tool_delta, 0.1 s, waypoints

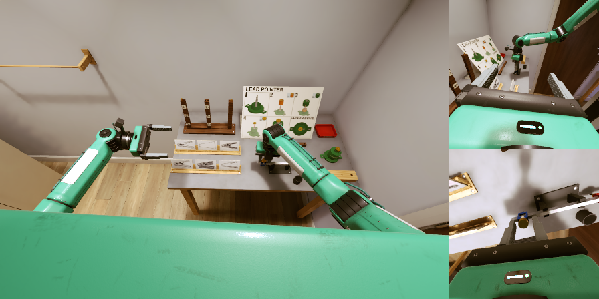R 201 815 460, 0 100 -1, 99 0 -12, 36. L -220 583 409, 100 7 3, 3 6 -100, 110. Base. Camera 912, 0 84 54, 100 0 0

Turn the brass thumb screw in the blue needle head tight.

R500500501500500500500 L500500500500500500500 B500500500
